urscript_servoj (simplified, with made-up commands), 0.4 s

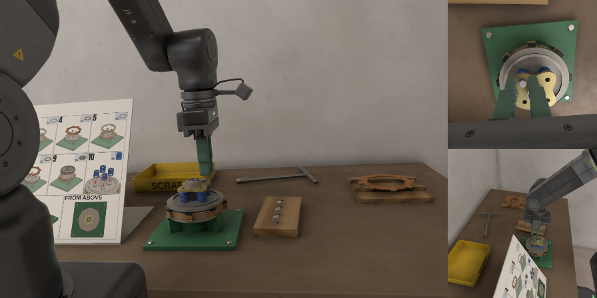R joints 11 36 102 0 42 78, 456 -147 944, 0 0 -100, -100 -1 0, 14. Torso joints 512. Base. Camera -218 -307 1128, 96 17 -21, 16 -98 -8
servoj([0.1978, 0.6305, 1.7802, -0.0053, 0.7308, 1.3656])
rq_move(221)
set_torso([0.512])
set_base([0.000, 0.000, 0.0000])

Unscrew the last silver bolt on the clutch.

servoj([0.2017, 0.6626, 1.7814, 0.0072, 0.7013, 1.3522])
rq_move(254)
set_base([0.000, 0.000, -0.0003])
